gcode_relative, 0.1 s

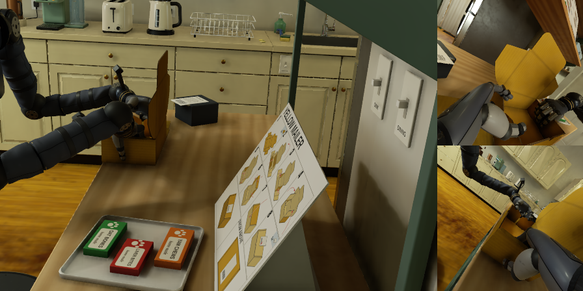R 501 -47 888, 0 27 -96, 1 96 27, 3, tips 16 36 122, 22 54 125, 3 54 124, -12 57 120, -28 57 110. L 508 167 933, -1 -97 -23, -99 3 -12, 61, tips 25 -12 125, 24 -86 126, 10 -89 125, -10 -41 64, -21 -39 59. Base. Camera 751 -1356 1425, 1 94 -35, 100 1 5

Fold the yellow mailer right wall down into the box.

T1 G91 G1 X0.0 Y0.0 Z0.0 A0.0 B0.0 C0.0 S0.0
T2 G91 G1 X0.0 Y0.0 Z0.0 A0.0 B0.0 C0.0 S63.5
